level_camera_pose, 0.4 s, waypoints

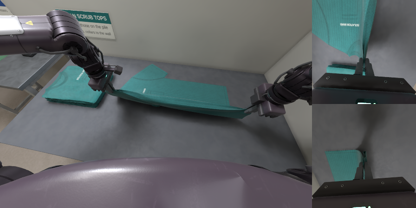R 393 416 235, 3 99 15, -18 15 -97, 4. L -216 415 347, 3 99 15, -18 15 -97, 6. Base. Head 0 57. Camera 567, 0 84 54, 100 0 0
R598604309503599515482515403004 L446604337503599515482515403006 B500500500 E500500

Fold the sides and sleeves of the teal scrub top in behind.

R597609300502599513482513403000 L445609328503599512482513402007
